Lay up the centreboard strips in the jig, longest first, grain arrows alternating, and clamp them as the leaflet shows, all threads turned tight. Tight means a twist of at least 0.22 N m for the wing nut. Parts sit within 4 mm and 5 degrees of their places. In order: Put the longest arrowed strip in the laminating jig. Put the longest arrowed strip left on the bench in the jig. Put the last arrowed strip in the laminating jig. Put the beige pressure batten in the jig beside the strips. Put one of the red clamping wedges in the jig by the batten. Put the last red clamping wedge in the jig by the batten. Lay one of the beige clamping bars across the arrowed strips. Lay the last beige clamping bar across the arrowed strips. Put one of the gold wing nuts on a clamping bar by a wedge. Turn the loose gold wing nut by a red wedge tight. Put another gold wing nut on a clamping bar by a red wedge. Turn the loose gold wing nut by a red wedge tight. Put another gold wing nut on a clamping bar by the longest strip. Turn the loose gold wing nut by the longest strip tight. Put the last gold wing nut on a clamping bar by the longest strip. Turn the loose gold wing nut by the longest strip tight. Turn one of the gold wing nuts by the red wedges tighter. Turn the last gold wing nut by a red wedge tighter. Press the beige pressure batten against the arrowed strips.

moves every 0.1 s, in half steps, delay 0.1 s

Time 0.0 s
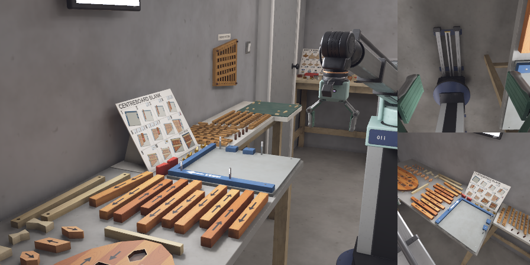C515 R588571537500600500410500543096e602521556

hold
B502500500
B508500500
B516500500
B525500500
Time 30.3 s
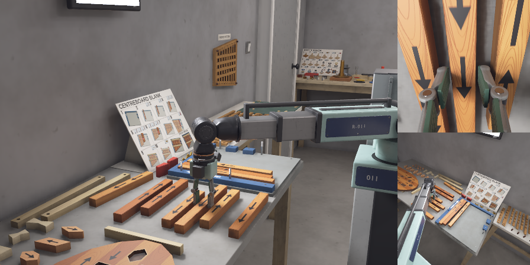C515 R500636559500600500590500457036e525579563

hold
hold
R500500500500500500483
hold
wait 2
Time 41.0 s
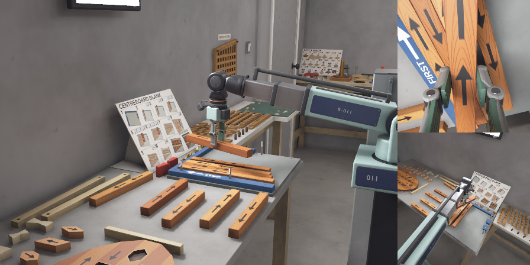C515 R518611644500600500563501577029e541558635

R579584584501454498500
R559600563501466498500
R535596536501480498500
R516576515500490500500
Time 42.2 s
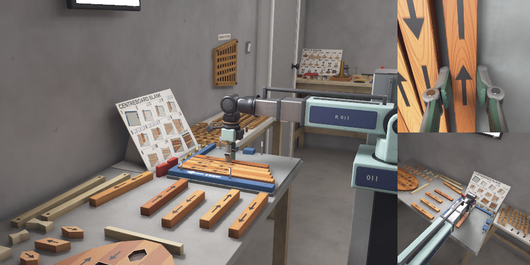C515 R527633653500600500543500590029e550576642

R500500500500500500510
R500500500500500500506
hold
hold
R500496500
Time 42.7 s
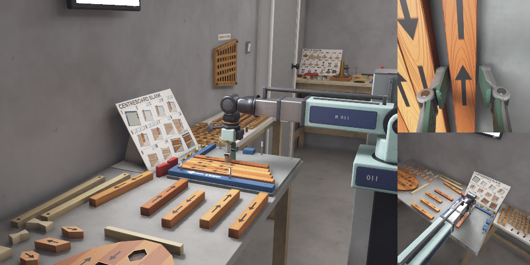C515 R527633653500600500543500590036e550576642

R499476502
R493452499500504500500
R464430481500518500500
R430422459500536500500
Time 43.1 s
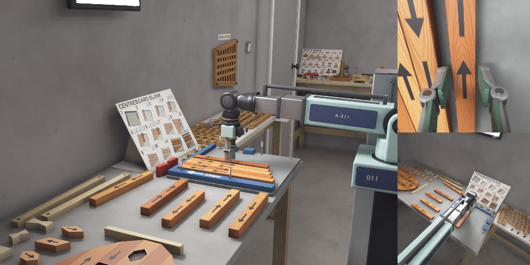C515 R526626652500600500546500589035e548571642

R392436436500552500500
R371458424500564500500
R358480419500570500500
R354494416500572500500
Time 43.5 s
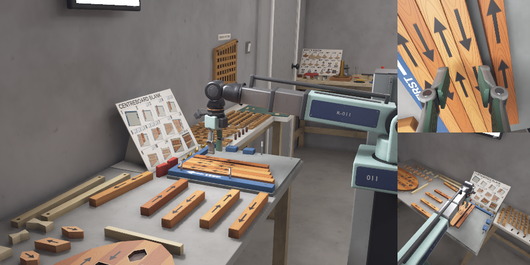C515 R506618641500600500573500569035e529563633

R354498416500574500500
R354500416500574500500
R354500416499574502500
R354502416499574502500
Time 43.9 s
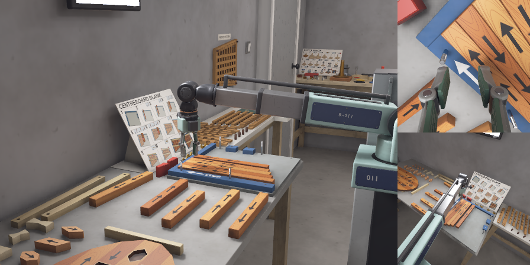C515 R481617626501600501595499532035e505563621

R354502416499572502500
R354504416499572502500
R356508417499572502500
R358514419499574502500
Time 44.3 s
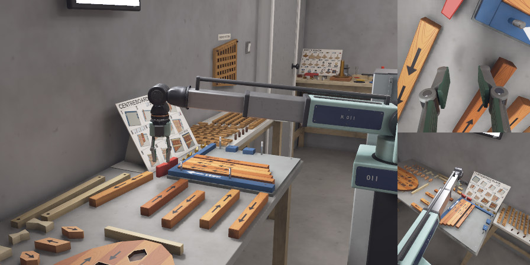C515 R456618612500600500599500490035e481563609

R362524420500570500500
R373534428500564500500
R403544445500548500500
R436546464499532502500
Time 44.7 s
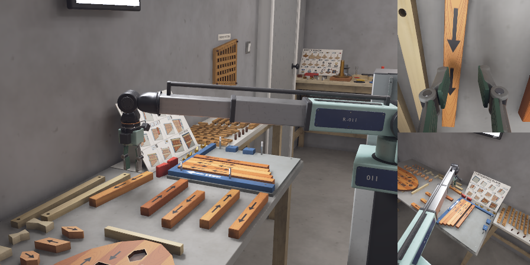C515 R435623600501600500589499454035e459567598

R469532481499516502500
R488516493
hold
hold
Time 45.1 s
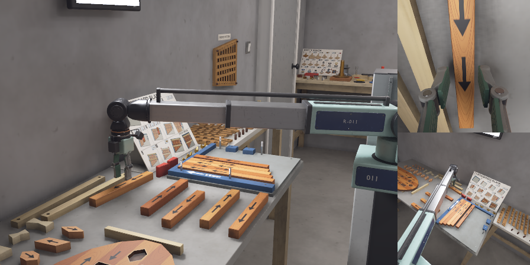C515 R431627597500600500585500447035e455571596

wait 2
R502518501
R502534501
R500548500
R500544500
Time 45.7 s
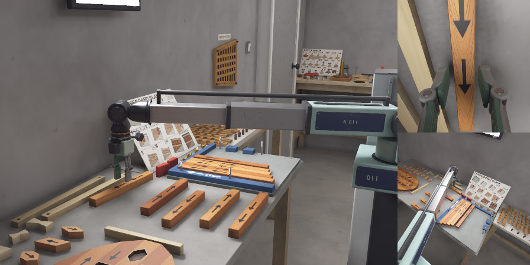C515 R431631597500600500585500448035e456575597

R500530500
R500516500
hold
hold
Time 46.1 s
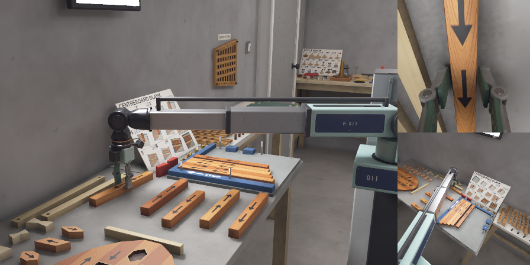C515 R431636597500600500585500448036e456579597

hold
R500500500500500500483
hold
hold
hold
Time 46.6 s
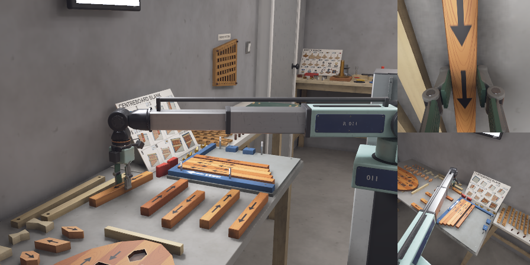C515 R431636597500600500585500448029e456579597

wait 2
R502476501
R506450502
R521410512502492501500
R541388525502480501500
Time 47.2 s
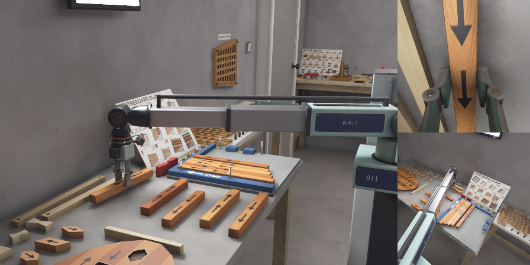C515 R432629598500600500586500448029e457573597

R570386546500466500500
R597400565500454500500
R618426577500444500500
R628446583500440500500
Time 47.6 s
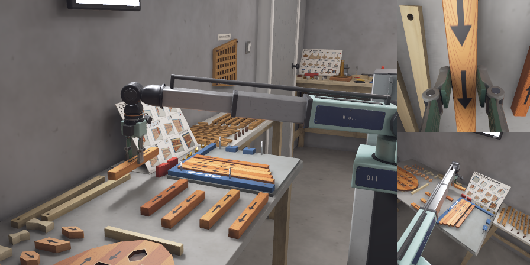C515 R446611608499600500596501471029e471557605

R633468587501436498500
R635480588501436498500
R637490588501434498500
R638496590501434498500
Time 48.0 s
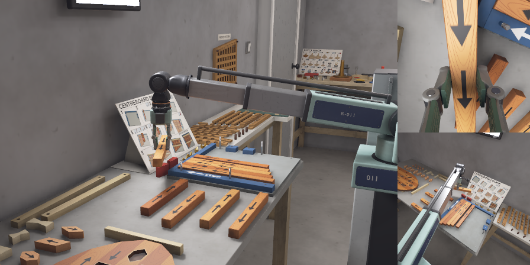C515 R469607622500600500600501508029e494554618

R638498590501434498500
R638500590501434498500
R638502590500434500500
R638504590500434500500
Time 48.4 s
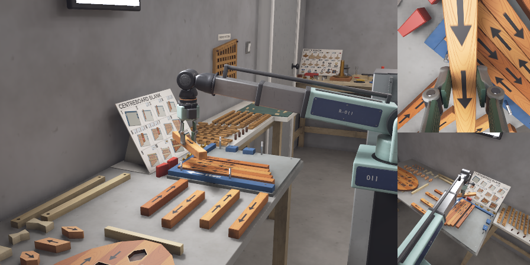C515 R492607638499600500589500546029e516554631

R636512589501434498500
R636522586501436498500
R632538585501436498500
R625556580501440498500
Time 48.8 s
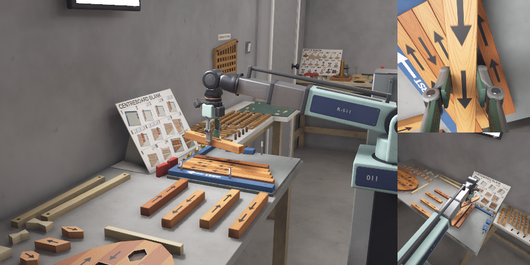C515 R515611653499600500566500576029e538557643

R604582568501450498500
R581602552501462498500
R549600532500476500500
R523582513
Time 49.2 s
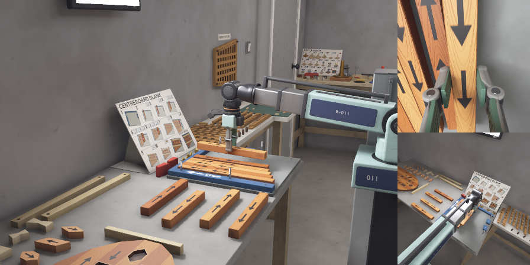C515 R530626663500600500545500590029e552570651

R503550497
R490524487
R487508482
R485502483
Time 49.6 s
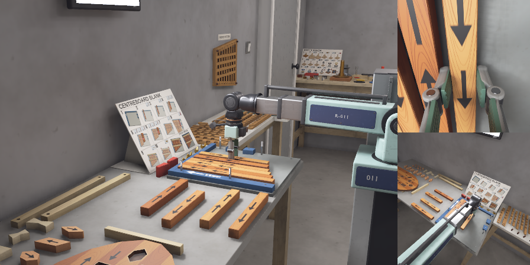C515 R530633662500600500543500590029e552576650

R490502487500500500500
R493500492
hold
hold
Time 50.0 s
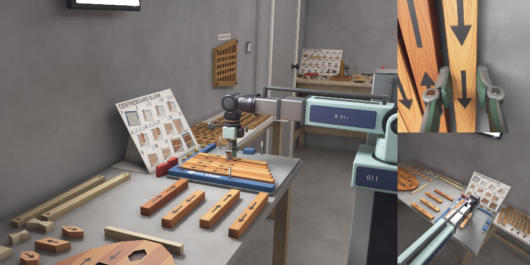C515 R529633660500600500543500590029e551576649

hold
R500500500500500500510
R500500500500500500506
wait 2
R498496499
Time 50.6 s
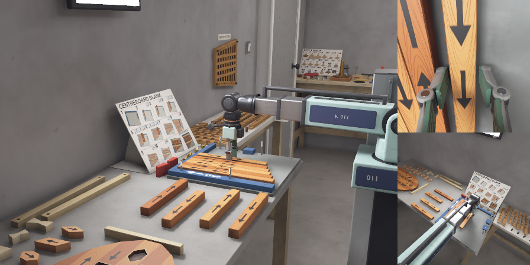C515 R529633660500600500543500590037e551576649

R500478500
R501456496500496500500
R504432467500486500500
R504422431500472500500
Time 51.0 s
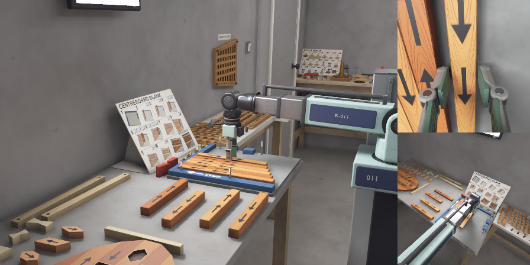C515 R529628660500600500542500591035e551571647

R505428391500458500500
R507446364500448500500
R508464350500442500500
R509478345500440500500
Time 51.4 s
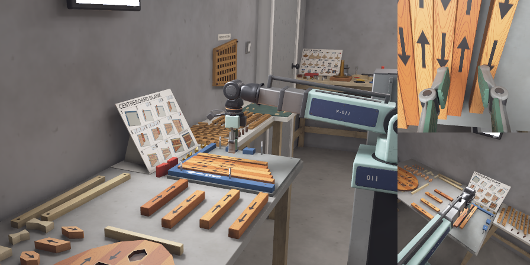C515 R530617642500600500519500598035e553562629

R509488345500438500500
R509494345498438499500
R509496343498438499500
R509498343498438499500
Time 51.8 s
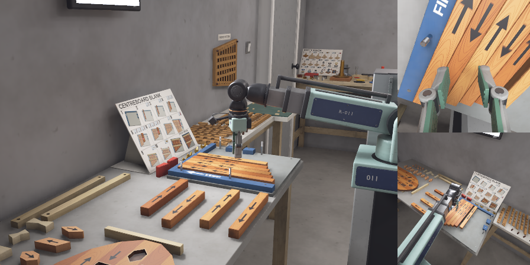C515 R531614615500600501482499598035e556561607

R509500343497438500500
R507502344497438500500
R507506344497438500500
R507508344500438500500
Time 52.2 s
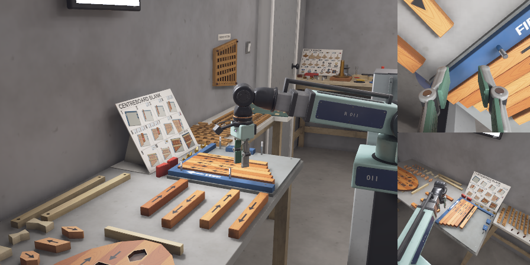C515 R533614589500600501448499586035e558561586

R507516344500438500500
R509522345498438499500
R509536355497442500500
R506548371497448500500
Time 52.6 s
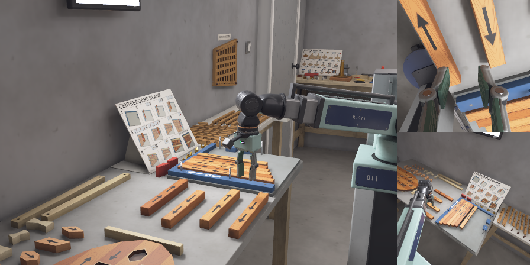C515 R534617563500600501421499561035e559564565

R504556408497464500500
R502554443498478499500
R500538474
hold
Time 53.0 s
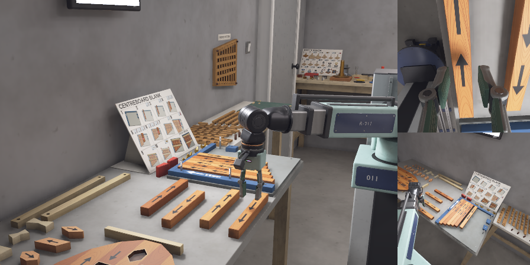C515 R535626548500600501410500544035e559571555

hold
R500502500
hold
hold
R500518500
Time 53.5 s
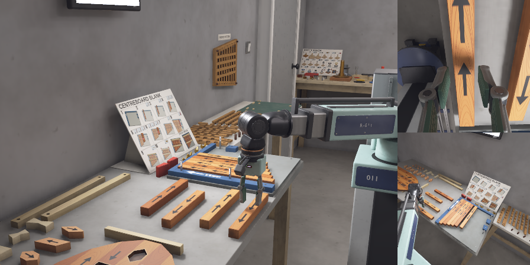C515 R535627547500600500410500543035e559572555

R500534500500498500500
R500546500
R500544500
R500530500
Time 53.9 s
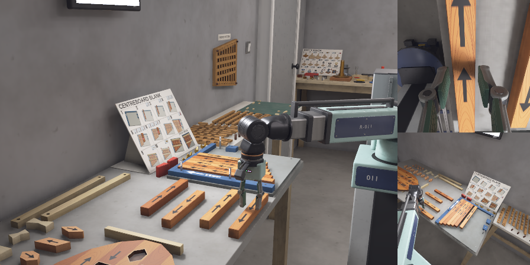C515 R535633547500600500409500543035e559577555

R500516500
hold
hold
hold
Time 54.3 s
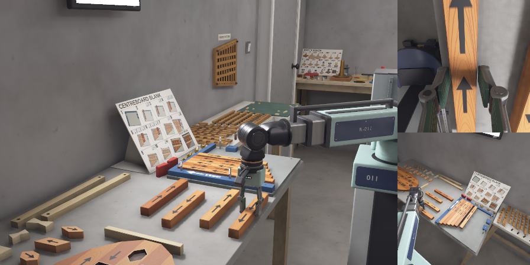C515 R535636547500600500409500542035e559579555

R500500500500500500483
hold
hold
hold
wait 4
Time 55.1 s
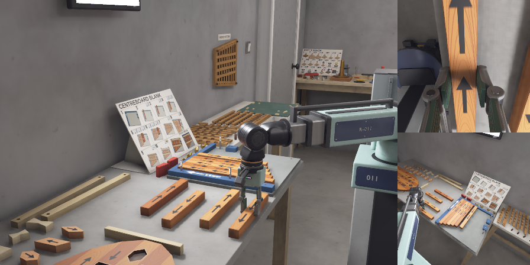C515 R535636547500600500409500542029e559579555

R499476502
R498452509500504500500
R500422536500514500500
R500408567500524500500
R500412605500538500500
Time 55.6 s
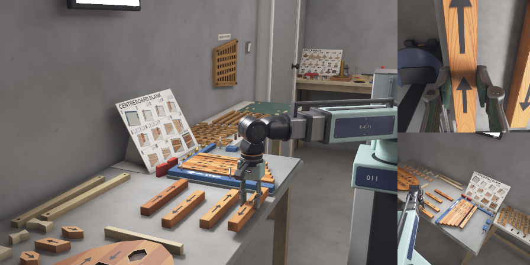C515 R535627550500600500411500546029e559570559

R500430631500548500500
R499452648500554500500
R498468655502556501500
R497482660502558501500
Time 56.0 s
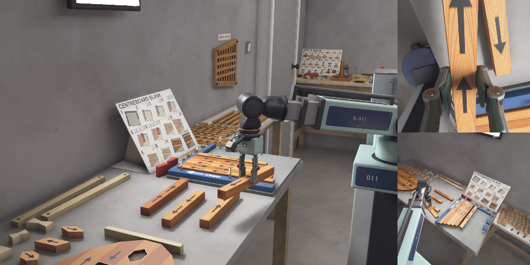C515 R535616572500600499427501569029e559562578

R498490662503558500500
R499496664501558498500
R499498664501558498500
R498500662503560500500
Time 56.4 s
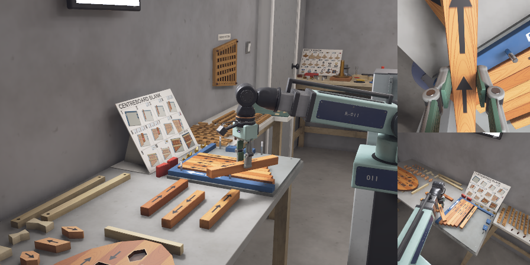C515 R534614599500600499454501589029e559561600

R498500662503560500500
R498502662503560500500
R498502662502558501500
R498502662502558501500
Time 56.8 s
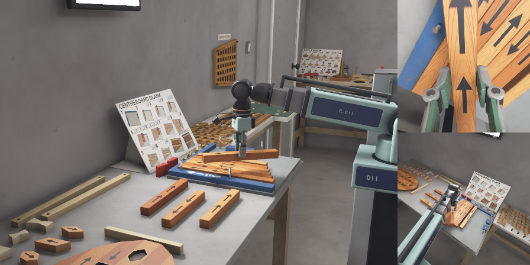C515 R534614626500600499488501599029e557561622

R498504662501558498500
R498514662501558498500
R497530657501556498500
R499558635503548500500
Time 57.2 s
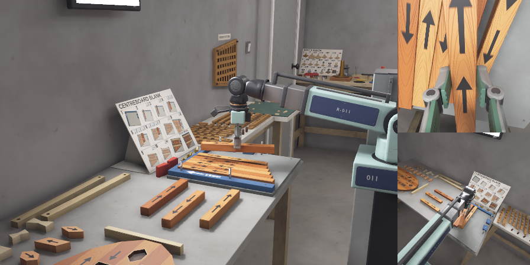C515 R533616657500600499526501597029e555562646

R499584607503538500500
R499588566502524501500
R498576532
R493548502500504500500
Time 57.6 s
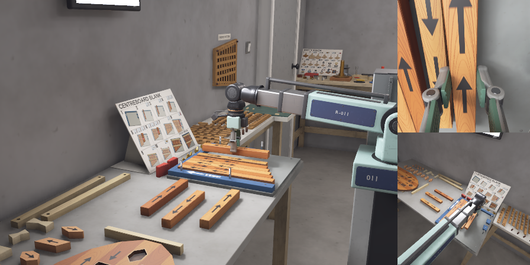C515 R533628671500600500542500591029e554573658

R489524488
R484508482
R485504480
hold
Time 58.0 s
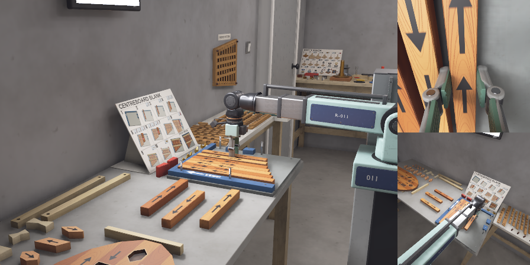C515 R531633669500600500543500590029e552576656

hold
R498500499
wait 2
R500500500500500500510
R500500500500500500506
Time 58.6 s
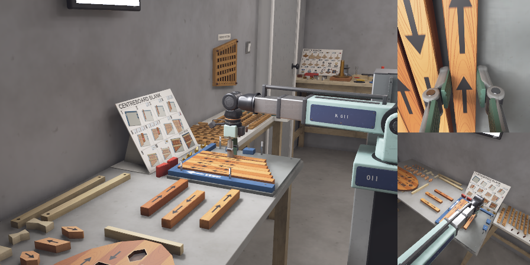C515 R530633668500600500542500591029e552576655

hold
hold
R500488500
R500466500
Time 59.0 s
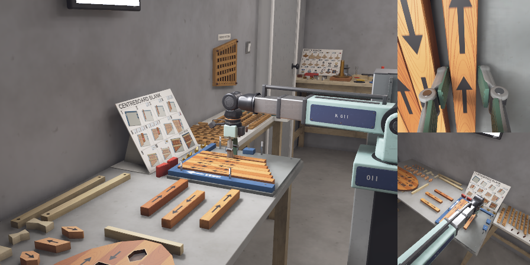C515 R530633668500600500542500591035e552576655

R488440483500492500500
R468422454500476500500
R443426421500460500500
R424446390500446500500
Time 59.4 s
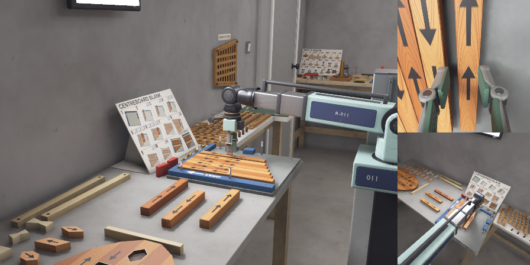C515 R527623664500600500535500594035e548566650

R414470374500436500500
R407488366500432500500
R407496366500432500500
R407498366499432502500
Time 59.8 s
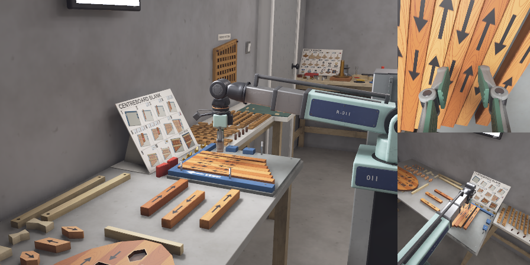C515 R513617643500600501500499600035e534563632

R407500366499432502500
R407500366499432502500
R407502366500432500500
R407502366498432499500
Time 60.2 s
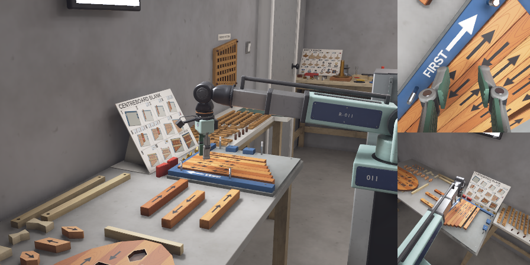C515 R497617620500600501461499592035e520563613

R407506366498432499500
R407512366497432500500
R409520370499434502500
R414530377499436502500
